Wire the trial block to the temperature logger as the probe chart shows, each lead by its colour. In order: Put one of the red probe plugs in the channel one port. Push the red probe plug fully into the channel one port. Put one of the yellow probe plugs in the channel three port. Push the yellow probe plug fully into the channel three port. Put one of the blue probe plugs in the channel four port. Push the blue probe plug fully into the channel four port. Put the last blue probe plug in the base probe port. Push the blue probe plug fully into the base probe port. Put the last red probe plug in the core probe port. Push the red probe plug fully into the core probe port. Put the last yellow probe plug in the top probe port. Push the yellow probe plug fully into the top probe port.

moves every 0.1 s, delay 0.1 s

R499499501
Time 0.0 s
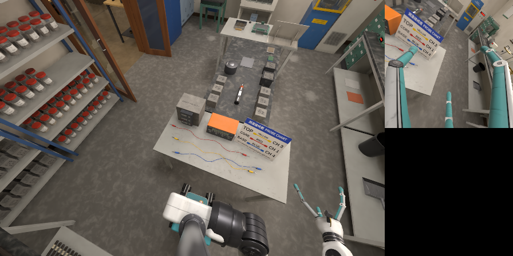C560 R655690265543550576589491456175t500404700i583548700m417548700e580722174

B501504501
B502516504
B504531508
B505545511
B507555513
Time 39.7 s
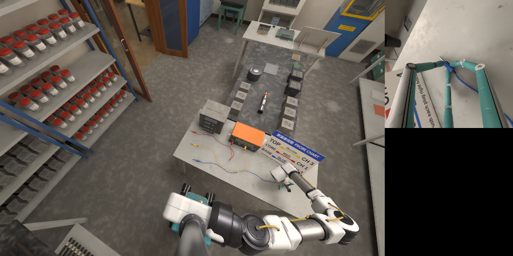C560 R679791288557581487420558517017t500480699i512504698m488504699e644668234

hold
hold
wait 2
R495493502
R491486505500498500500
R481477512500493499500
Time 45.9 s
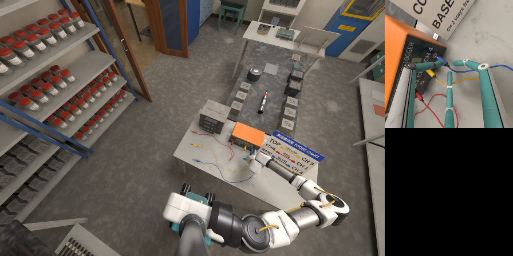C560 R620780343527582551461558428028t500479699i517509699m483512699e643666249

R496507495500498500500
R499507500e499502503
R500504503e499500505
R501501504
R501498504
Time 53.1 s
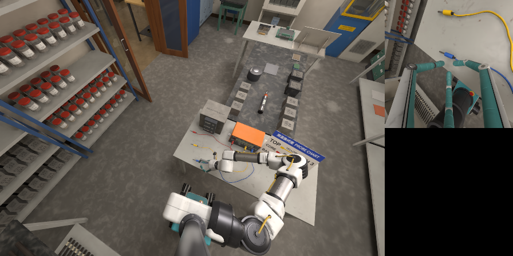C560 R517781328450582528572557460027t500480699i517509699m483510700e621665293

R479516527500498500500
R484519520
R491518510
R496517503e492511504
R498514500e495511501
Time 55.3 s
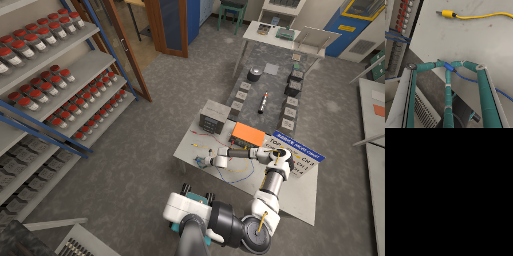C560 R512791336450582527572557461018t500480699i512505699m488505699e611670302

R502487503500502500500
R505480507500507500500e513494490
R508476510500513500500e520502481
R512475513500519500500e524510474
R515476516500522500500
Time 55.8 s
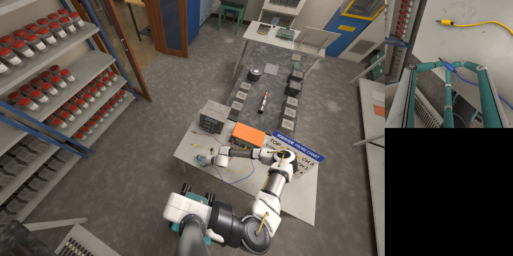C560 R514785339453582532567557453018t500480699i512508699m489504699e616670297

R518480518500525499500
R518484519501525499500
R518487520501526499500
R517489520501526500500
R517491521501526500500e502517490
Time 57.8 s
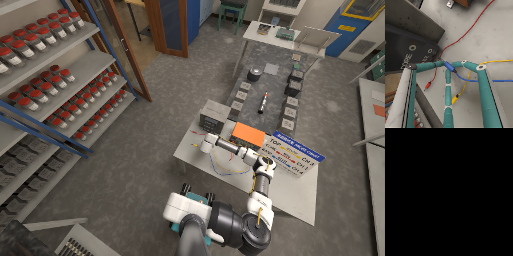C560 R536778379520582553470557423018t500480699i512508699m489504699e599694300

R493502520500509499500
hold
hold
hold
hold
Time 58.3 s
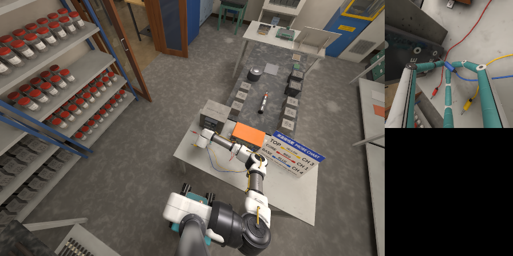C560 R535779385526582550463557427018t500480699i512508699m489504699e590696304

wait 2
R503500504500499500500
R507500509500497500500
R509499512
R508499511
R506499510
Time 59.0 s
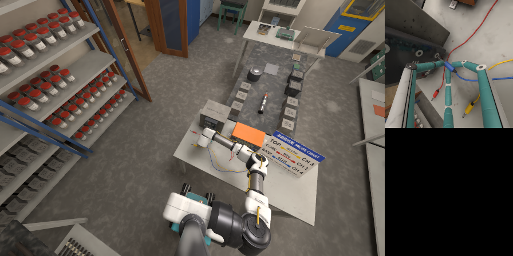C560 R537780388525582551464557426018t500480699i512508699m489504699e591696304

R505499510500499500500
R505499510
R504498509
hold
R501498504501500500500
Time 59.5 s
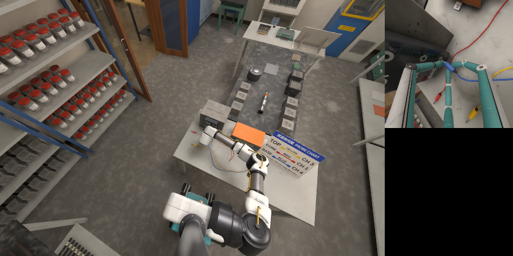C560 R539780392524583551465556425019t500480699i512509699m489505699e591695304

R501499503
hold
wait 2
R500499500i496498499m504499499
Ri500500501m500500501
Rt500499500i501500500m499500500
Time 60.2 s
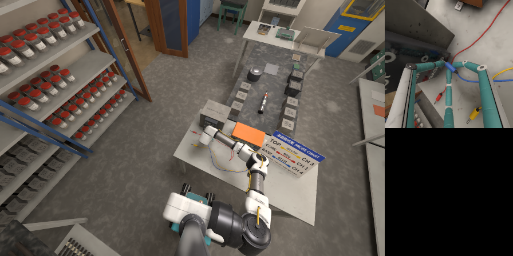C560 R539779393524582552465557425020t500480699i513510699m489506699e592695305

R499500498t500498500i501501500m499501500
R497499494t500497500i501501499m498501499e501498501
R494499489500501500500i502501500m498502500
R491498483t500500499i502501500
R488498478500502500500t500501500i503500500m495503500
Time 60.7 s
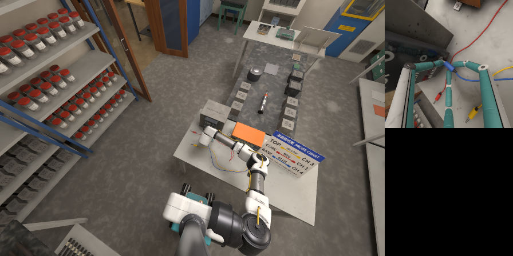C560 R539779391524582552465557426026t500477699i515512699m486508699e592694304

R486499476500502500500i503500500m495502500
R487499477500502500500
R490502483
R493506489i501499500m499501501
R497508495
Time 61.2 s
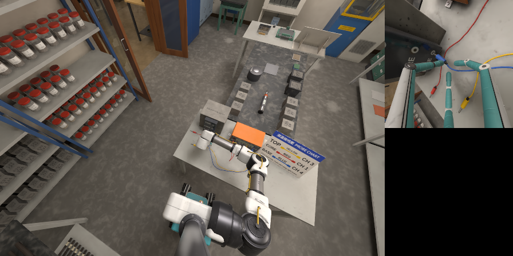C560 R535780383525582551463557427031t500478699i518512699m481510699e592696304

R499507499
R501504502
R502501504
R502498505
R502495505
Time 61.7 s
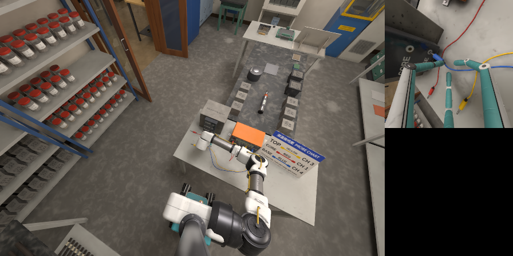C560 R535782383525582551463557427031t500479699i519511699m480511700e591697303

R502494505t500498501
R502494505t500496501
R503495506t500494502
R503497507t500493502
R504498508t500492502
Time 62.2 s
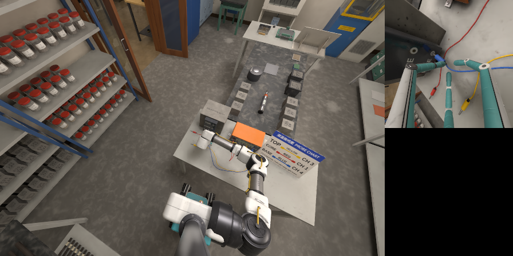C560 R536780385525582551463557427029t500482699i519511699m480511700e592696304

R505499509t500492502
R506499510t500492502
R507499511t500490502
R508500512t500488503
R508501513t500484504
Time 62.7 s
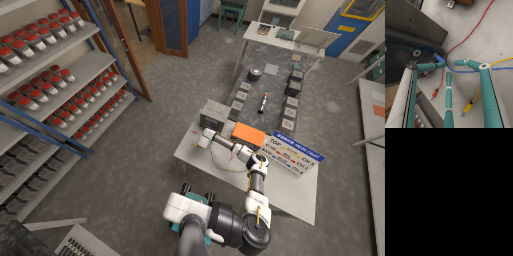C560 R537780388525582551463557426025t500487697i519511699m480511700e592696305

R508501512t500481505
Rt500478506
Rt500474506
Rt500471507
Rt500470507
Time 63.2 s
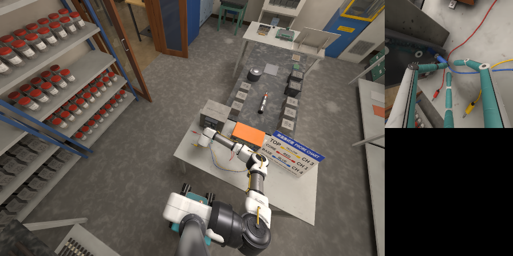C560 R538780389525582551463557426026t500487697i519511699m480511700e592695305

Rt500474505
Rt500474505
hold
hold
R503500501
R500498495
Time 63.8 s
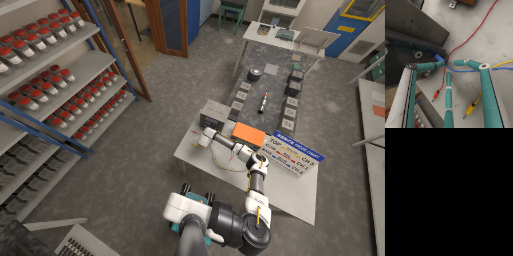C560 R538780389525583551463556426029t500482698i519511699m481511700e592696305

R495491485
R490482479
R483472480500497499500t500492501
R476468484500492500500t500515498e504486506
R473474496501485500500t500518497
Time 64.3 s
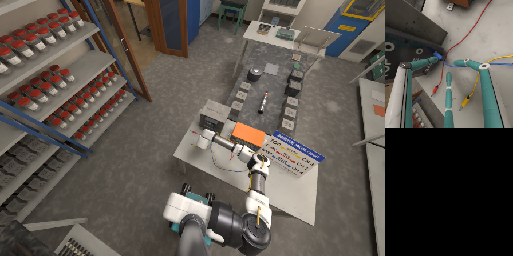C560 R533774382524582552465557426040t500465702i519511699m481511700e593694304

R474485505501480500500t500513497
R475495510501477499500
R477499513501476499500
R478503513501475500500
R479505513501475500500
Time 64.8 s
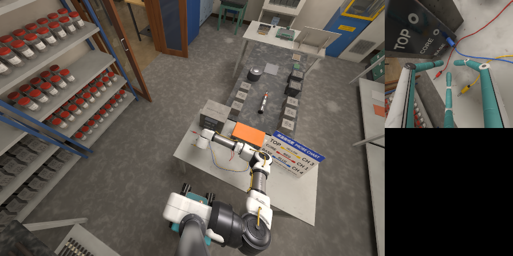C560 R523771386508581557488558419032t500478699i519511699m481511700e595690305

R480506512501475500500
R480506512501475500500
R480508513501474501500
R480510513501474501500e501493503
R480512513501475501500
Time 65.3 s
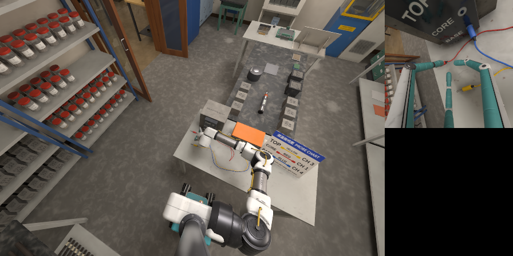C560 R515773390490581558513559420032t500478699i519511699m481511700e596688306

R479514513501476500500
R480516512501480500500
R481516510501485500500
R486512506
hold
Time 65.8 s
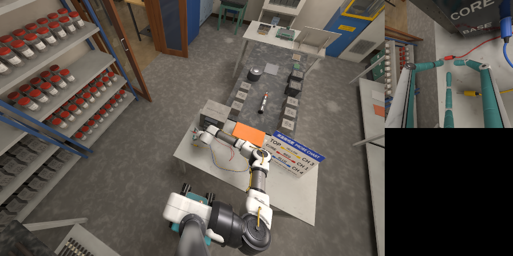C560 R506780395475581554534559427032t500478699i519511699m481511700e592687308

hold
hold
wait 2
R499499499
R499500504500498500500
R499502514500494500500
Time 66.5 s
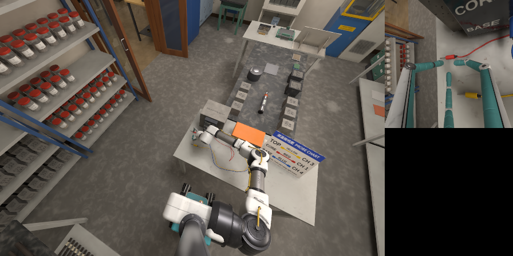C560 R505781395474580553536559428032t500478699i519511699m481511700e591688308

R498507524500490500500
R498514530500488500500
R499517527501489501500
R499518518
R500516509
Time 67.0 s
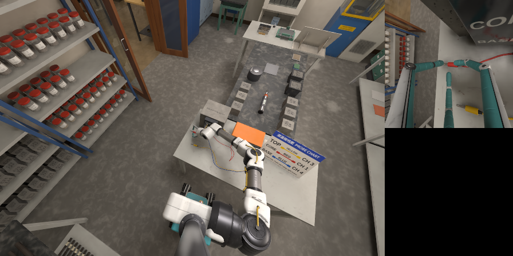C560 R505785404467581549545559433032t500478699i519511699m481511700e586690310

R500515503
R500512500
R499508499
hold
hold
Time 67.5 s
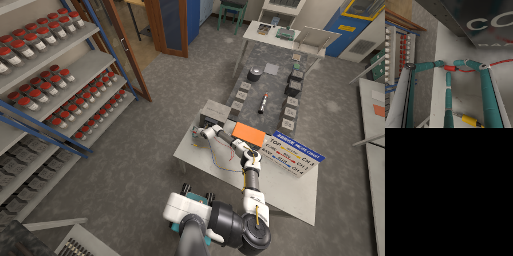C560 R505790406465580549545560434031t500478699i519510699m481510699e583694309

hold
Rt500503500i491496501m510496500
Ri485493496m516493496
Ri488495496m512495496
Ri493502498m508498497
Ri494505499
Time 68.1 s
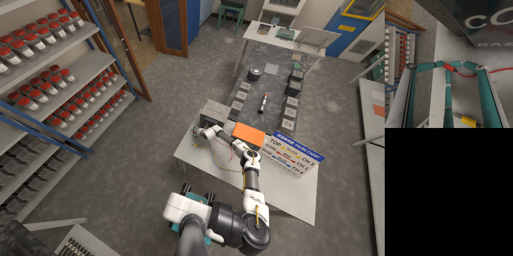C560 R505791406465580549545560434017t500480699i512505698m488504698e582695309

hold
Ri495502499
hold
hold
R500493498
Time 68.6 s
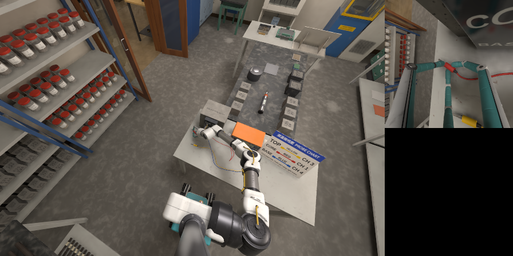C560 R505791406465580549545560434018t500481699i512507698m488504698e582695309

R501486497500501499500
R503477494500506499500e513479505
R505470490500512500500e516473506
R507467486499517500500i494498498e518472505
R509467483499521500500i494497498
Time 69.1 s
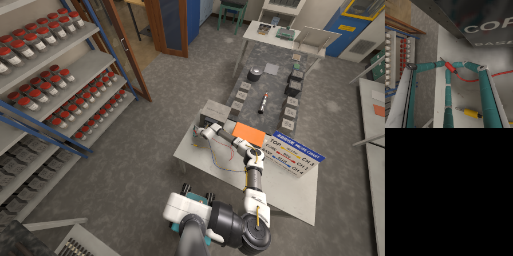C560 R506784404469580552541560431019t500481699i512510699m489504698e586690310

R511469482500523500500m506501498
R512471481500525500500m506501499
R513473481500525499500m505502499
R513475481500525499500
R514478481500525499500
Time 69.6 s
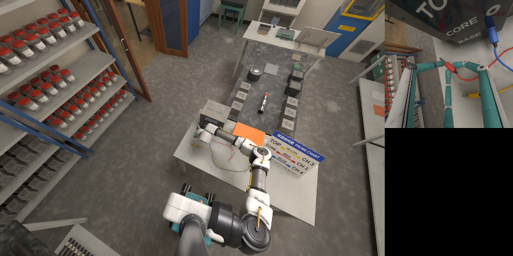C560 R512773397486580558518560422019t500481699i513510699m489504698e592684309

R515480481500525500500
R517482480500525500500e501498500
R518483480500525500500
R520484480500525499500
R522486481500525499500
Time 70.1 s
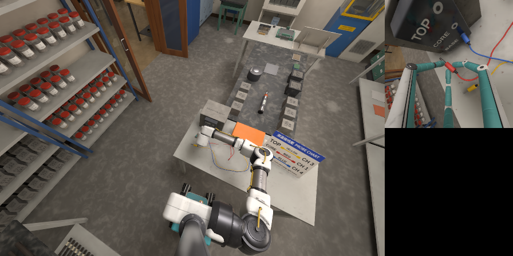C560 R521766389507580559488560421019t500481699i513510699m489505698e593683309

R526489482500525499500
R529492486500523499500
R530497494500519499500
R527501501500514499500
R519503504500509499500
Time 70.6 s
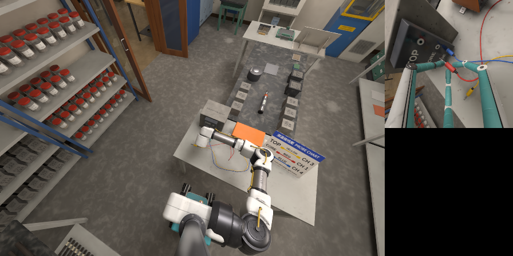C560 R532763385523580555468560426019t500481699i513510699m489505698e594684308

hold
hold
hold
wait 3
R500499505502501499500
R502500510504502498500
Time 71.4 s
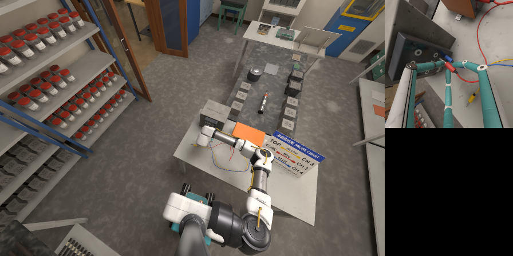C560 R536764386527580553464560428019t500481699i513510699m489505698e594685308

R503501513504502498500
R503500513504501498500
R504500511
R504499510
R504499510
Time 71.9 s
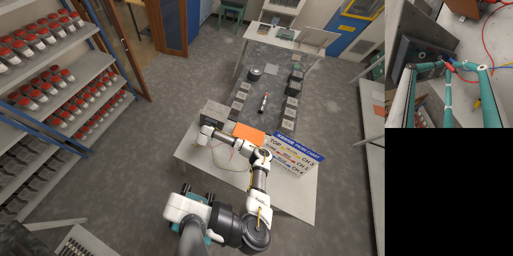C560 R538764390530577556464564432019t500481699i513510699m489505698e593685309

R504499510
hold
hold
hold
hold
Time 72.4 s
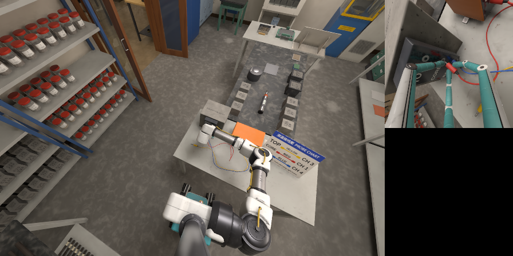C560 R539765393530577557464564432020t500481699i513510699m489507698e593685309

hold
R500499500i495498498m504499499
R499499499i498499500m501500500
Rt500499500i501500500m499500500
Rt500498500i501501500m499501500
R497499495499500500500t500497500i501501500m498501500
R494499489499500501500i501501500
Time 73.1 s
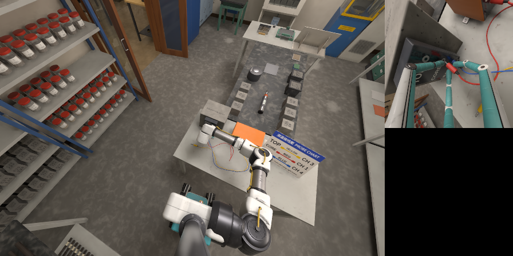C560 R539764393530577557464564432023t500479699i515511699m488507698e593685309

R491498482498499501500t500501500i501501500m499501500
R488498476497499502500t500501500i503500500m496502500e505499498
R488498474496499502500i503500500m495503501
R488499475t500499500
R490502481497499501500
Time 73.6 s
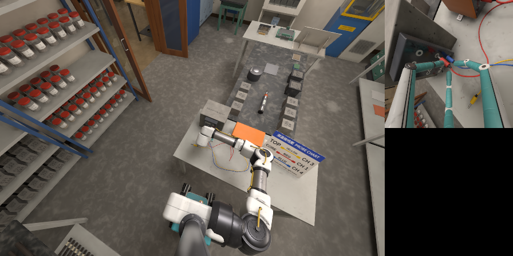C560 R536764385527580554464561429029t500479699i518512699m482510699e594685308

R493506488i501499500m499500500
R496507495m499500500
R499507499
R501504502
R502502504
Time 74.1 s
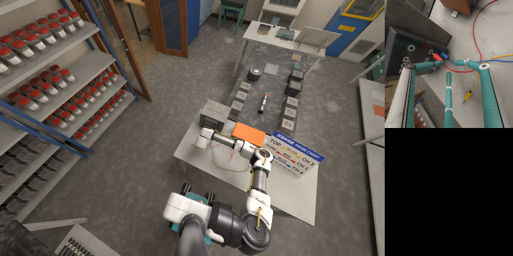C560 R534767382526581553464559428031t500478699i519511699m481511699e594686308

R502498504
R501495504
R502494505
R502494505t500497501
R503496506t500496502
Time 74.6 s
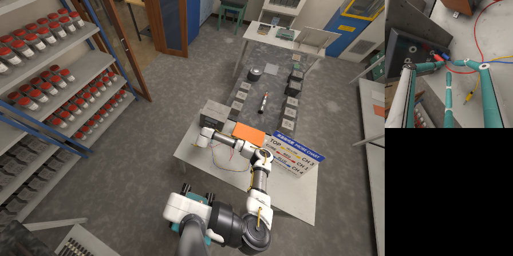C560 R535766384526581553464559428028t500481698i519511699m481511699e594685308

R503497507t500495502
R504498508t500493502
R505498509t500492502
R505499510t500492502
R506499511t500491502
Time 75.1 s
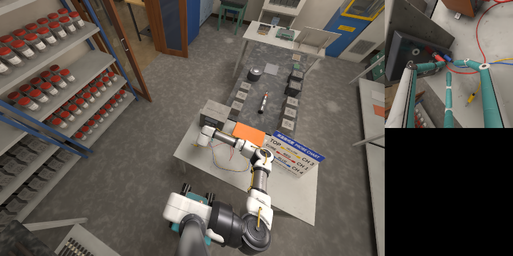C560 R536765386526581553464559428027t500483698i519511699m481511699e595685308

R507500513t500488502
R508500513t500486503
R507500512t500482505
Rt500479506
R506501509t500475507
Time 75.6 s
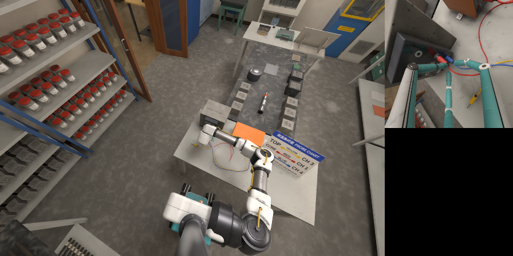C560 R538765389526581553464559428023t500490696i519511699m481511699e595685309

Rt500473507
Rt500471507
Rt500475505
Rt500476504
hold
Rt500476504
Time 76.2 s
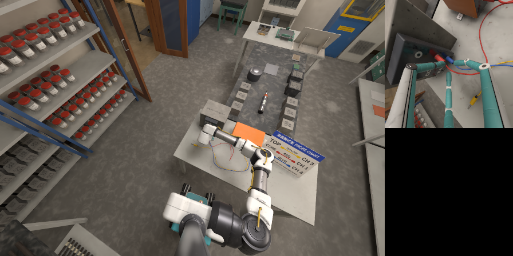C560 R538765389526581553464559428028t500482698i519511699m481511699e595685309

Rt500476504
R504499506t500488503i498499500m501499500
R502499502t500499501i495497499m505497499
R498497495t500505499i489494497m511494497
R492490483t500509498i486492495m514492495
R485481472t500495502i504502502m496502502
R478474466500496500500m492506503
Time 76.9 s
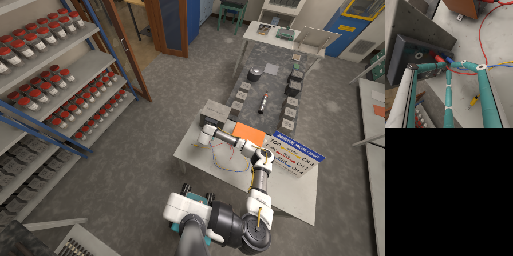C560 R538765387526581553464559428009t500487697i508505696m490505697e595684307

R475473467500490500500t500493502i510506503m491506503e507487501
R474484472500484499500t500499500i503502500
R474496476500479499500m499500500
R475506478499476500500m501500500
R477510480499474500500m501500500
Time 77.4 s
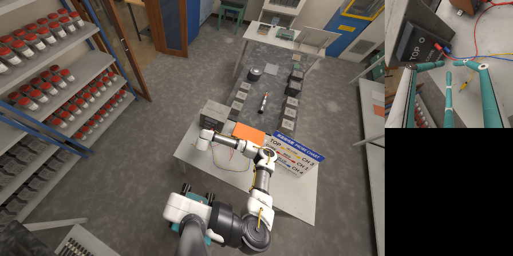C560 R528758376519580557474560424027t500481700i517510699m482510700e598681308

R479512483499474500500
R480514484500474500500
R480514485500474500500
R482515485500474500500e515495491
R482515486499474500500
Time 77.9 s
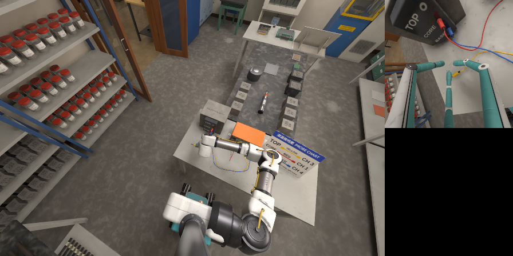C560 R519763370499581559502559419027t500481700i517510699m483510700e603681304

R482516486499474500500
R482518486499474500500
R482520486499474501500
R482522486500474501500e505495498
R482523487500475501500
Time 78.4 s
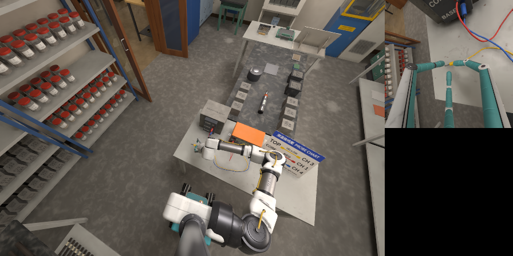C560 R511770364479581554530558424027t500481700i517510699m483510700e606680302

R483524487500479500500
R485523488499484500500
R489517491
R493509495500495500500
hold
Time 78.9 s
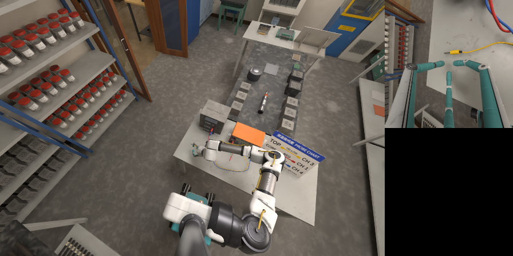C560 R504779359465581547548558434027t500481700i517510699m483510700e606679303

hold
hold
R500502507500496500500
R502505516499492500500
R503511524499487500500e489476516
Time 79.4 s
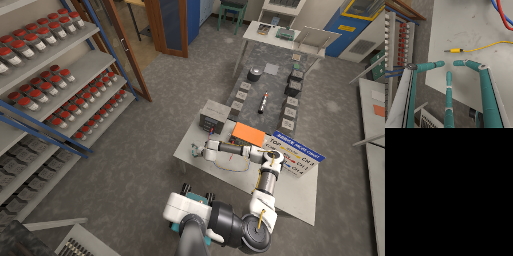C560 R503780359464581546551558436027t500481700i517510699m483510700e605680303

R505515527499484500500
R507515529500483500500e482473520
R510513530501485500500e486485513
R509511525502490501500
R506512517
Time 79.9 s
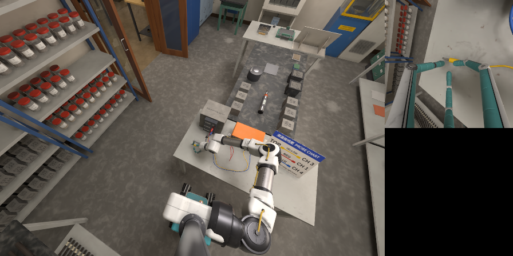C560 R505786368456582536563557447027t500481700i517510699m483510700e600671310

R502513507e501518494
R500514501e503521492
R499510499e503518493
Re503510495
hold
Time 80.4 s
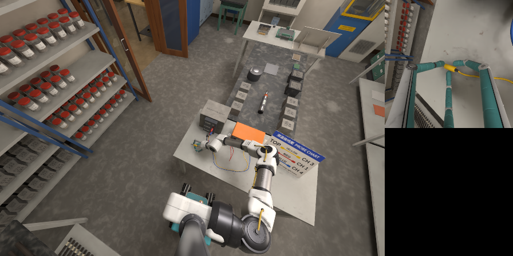C560 R506790372454581536564558450026t500481700i517509699m483509699e599676309

Ri500501501
hold
Ri501502501m499503501
R498502498i491496501m509496501
Ri484493495m516493495
Ri487494496m513494496
Ri491500496m510500496
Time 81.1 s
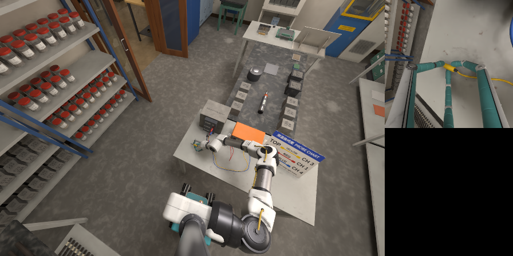C560 R507791372454581536564558450017t500481700i511504699m488504699e599677308

Ri491502498m509502498
hold
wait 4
R499493499
R500486499500501499500
R501477499500506499500
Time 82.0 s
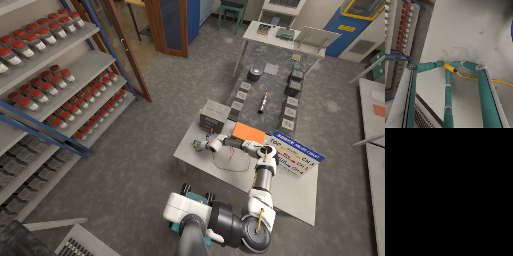C560 R506791372454581536564558450018t500480700i512505699m487505699e599677308

R502470498499512500500
R503466498499518500500
R505464499500522500500e516494491
R506464500500524499500e513500491
R507465501501525499500e511501492
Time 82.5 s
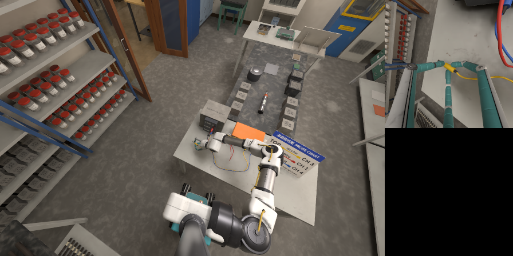C560 R508781371460582541555558440018t500480700i511507699m487505699e603671307

R508467502501526499500
R508468502501526500500
R510470502501526500500
R510471502501526500500
R510473502500526500500
